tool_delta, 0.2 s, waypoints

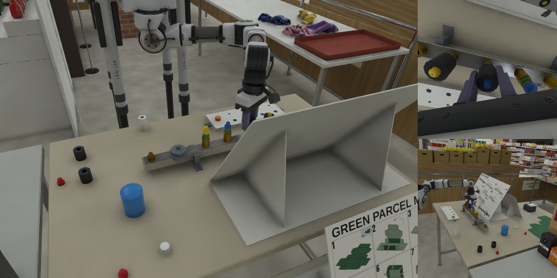R 140 535 802, 0 100 0, -64 0 -77, 32. Base. Camera 1482, 1 60 80, 100 -2 0

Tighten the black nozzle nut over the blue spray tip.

R499501500501500583511 B500500500
